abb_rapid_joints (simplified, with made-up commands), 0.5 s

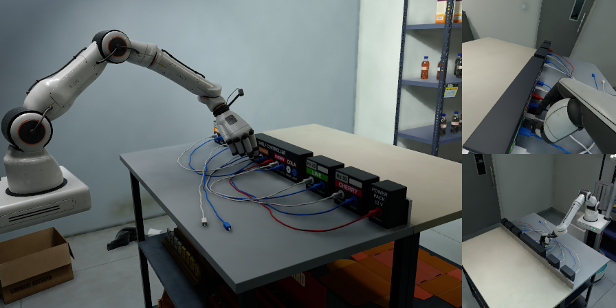R joints -2 46 76 -67 69 122, 796 -129 48, 38 -5 -92, -25 -97 -5, 6, tips 21 49 176, 22 89 178, 9 63 100, -14 57 90, -30 56 84. Torso joints 527. Base. Camera -146 -1286 492, 56 78 -28, 80 -60 -4
MoveAbsJ [-1.7,46.2,76.1,-66.6,68.6,121.8], v10, fine, tool0;
g_MoveTo 5.8;
Set_thumb [20.5,48.7,176.0];
Set_index [21.9,88.5,178.0];
Set_middle [9.2,63.1,100.4];
Set_ring [-14.0,57.4,89.8];
Set_little [-30.4,55.6,84.1];
Set_torso [527.5];
Set_base [0.0,0.0,0.0];

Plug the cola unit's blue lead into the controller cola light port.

MoveAbsJ [0.3,39.7,80.2,-66.8,77.3,122.6], v200, fine, tool0;
g_MoveTo 7.2;
Set_thumb [22.1,45.7,176.8];
Set_index [21.3,87.4,178.6];
Set_middle [9.1,61.9,105.3];
Set_ring [-14.0,57.5,93.8];
Set_little [-29.7,55.7,84.1];
Set_base [-0.2,0.0,0.0];
